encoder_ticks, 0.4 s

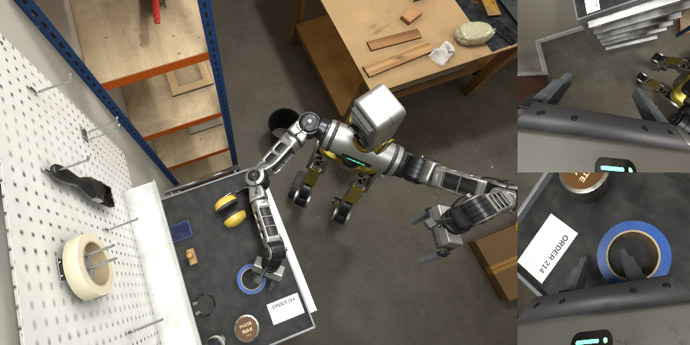R joints 82 22 -69 67 -125 77 39, 669 -139 22, 55 3 -83, 5 -100 0, 56. L joints 160 44 -108 83 -50 105 -26, 365 228 371, 35 -17 -92, -89 -37 -27, 110. Torso joints 375. Camera 672 -156 1355, -29 -13 -95, -42 91 0
2979,2301,1262,2808,627,2920,2488,56,3869,2554,820,2994,1483,3246,1750,110,375

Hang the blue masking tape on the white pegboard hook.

2979,2301,1262,2808,626,2919,2488,16,3869,2554,820,2994,1483,3246,1750,110,375
